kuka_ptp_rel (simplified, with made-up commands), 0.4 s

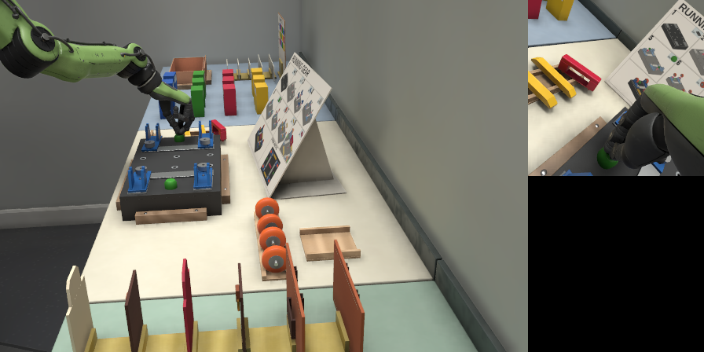R joints 6 29 71 -53 53, 477 -463 88, 1 -1 -100, 64 -76 1, 0, tips 11 47 123, 21 49 125, 5 53 125, -10 43 56. Torso joints 886. Base. Camera -825 -1120 566, 87 28 -39, 30 -95 -3

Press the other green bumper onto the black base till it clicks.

PTP_REL {A1 -2.42, A2 2.10, A3 10.54, A4 -7.28, A5 1.95}
GRIP(57.3)
SET_thumb({thumb_x -2.2, thumb_y -59.1, thumb_z 12.0})
SET_index({index_x 4.0, index_y 47.6, index_z 5.8})
SET_middle({middle_x 1.7, middle_y 40.1, middle_z 6.4})
SET_ring({ring_x 0.0, ring_y -2.4, ring_z 10.4})
